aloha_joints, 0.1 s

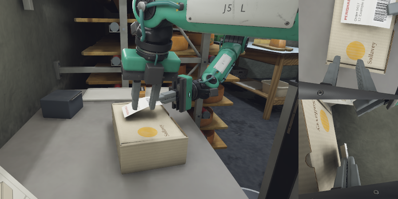R joints -10 14 -40 89 -119 -26 38, 484 -44 123, 95 32 -4, 5 -1 100, 0. L joints 37 26 -59 93 50 -78 -40, 556 75 166, 7 -26 -96, -100 2 -8, 30. Torso joints 931. Base. Camera 656 483 337, -25 -90 -36, -97 26 1
[0.649, 0.457, -1.025, 1.617, 0.881, -1.366, -0.705, 0.27, -0.173, 0.240, -0.691, 1.554, -2.073, -0.451, 0.667, 0.00, 0.931, 0.000, 0.000, 0.000]

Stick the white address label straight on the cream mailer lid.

[0.685, 0.374, -1.067, 1.547, 0.838, -1.416, -0.668, 0.27, -0.171, 0.244, -0.690, 1.541, -2.056, -0.425, 0.669, 0.00, 0.931, 0.000, 0.000, 0.000]
